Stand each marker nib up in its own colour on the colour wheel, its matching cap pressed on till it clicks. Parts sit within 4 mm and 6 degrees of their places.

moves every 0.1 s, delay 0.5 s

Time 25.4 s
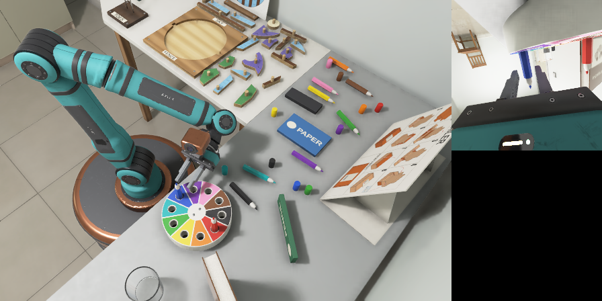C557 R469733372450528418586503449034

R529502507519485503500
R529503506519485503500
R528504505519485503500
R528504505519485504500
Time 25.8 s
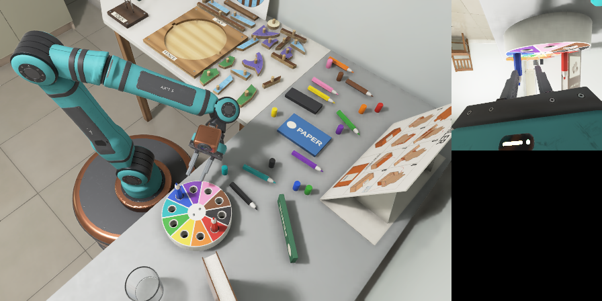C557 R478732377461542418592516465034

R528504505519485504500
R528504505519485504500
R528505505519485504500
R527504505519485503500
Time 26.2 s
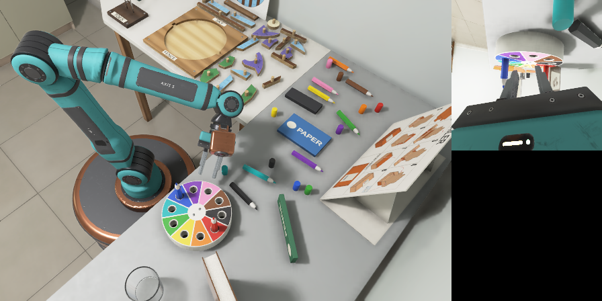C557 R488733379472558423595526485034

R527504505519485503500
R527504505519485503500
R527505505519485504500
R527505505519485504500
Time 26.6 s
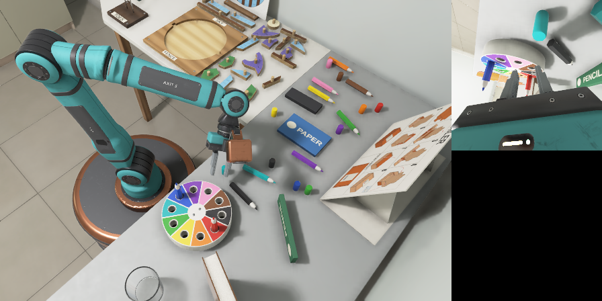C557 R497735381481573434594532508034

R526505505519485504500
R526504505520485503500
R526504505520485503500
R526504505520485504500
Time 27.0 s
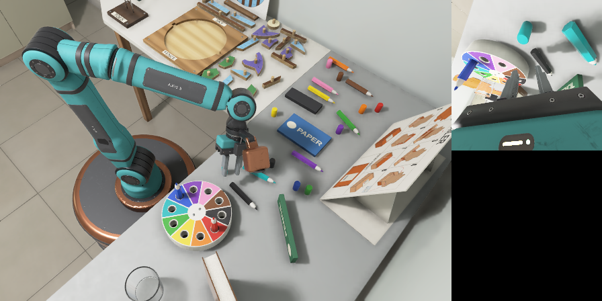C557 R507737382487585449590532531034

R526504505519485504500
R525504506519486504500
R525504506519486504500
R524503505518486503500
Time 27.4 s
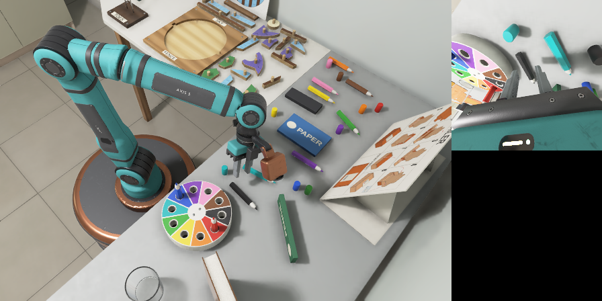C557 R515739384490594467581527552034

R522504505517487503500
R519503504515489503500
R515502504513491502500
R512501502510493502500
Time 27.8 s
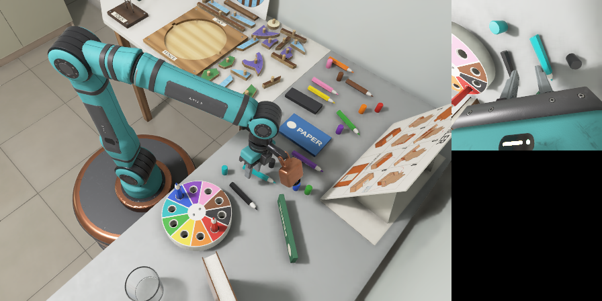C557 R524740386489598486569518570034

R507500502507495501500
R504500501504497501500
hold
hold
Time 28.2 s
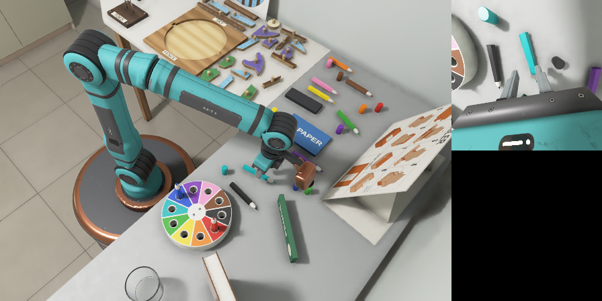C557 R532742387486599503558506582034

hold
R500507501
R500515501
R500522501
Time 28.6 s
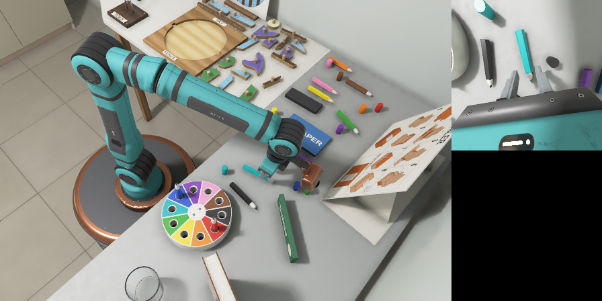C557 R534742388484598510553500585034

R500524500
R499521500
R499516500
R499509500
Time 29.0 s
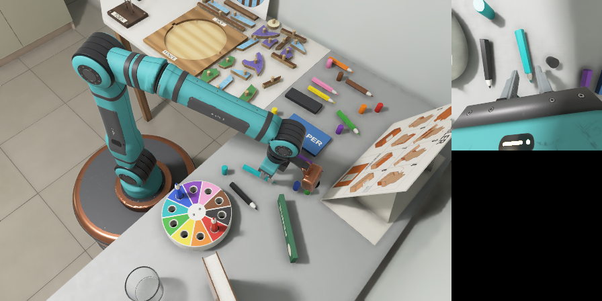C557 R535744388484598510553500585034

hold
hold
hold
R499499500500500500480
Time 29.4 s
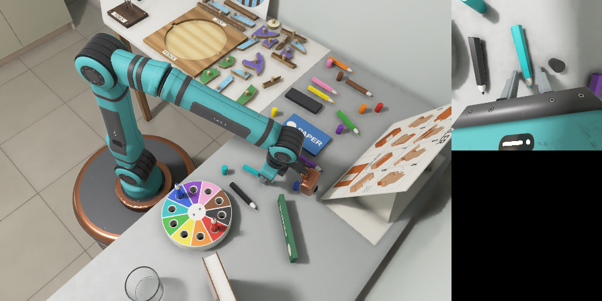C557 R535751388484598510553500585034

hold
hold
hold
hold
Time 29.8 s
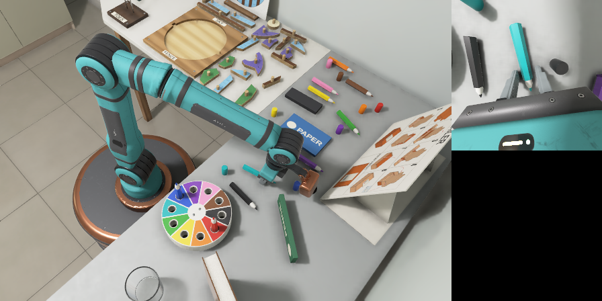C557 R535753388484598510553500585034

R500499501500500500493
R500498501500500500504
R499494501
R499487500
R497477498499499498500
R494469496499498495500
R486464492498496490500
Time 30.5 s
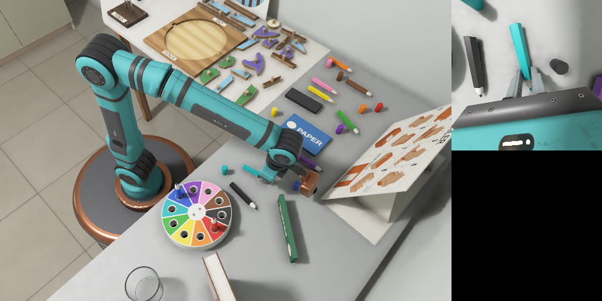C557 R535753388484598510553500585019

R479462488498494485500
R473464483497493481500
R471467481497492479500
R470470480496492478500
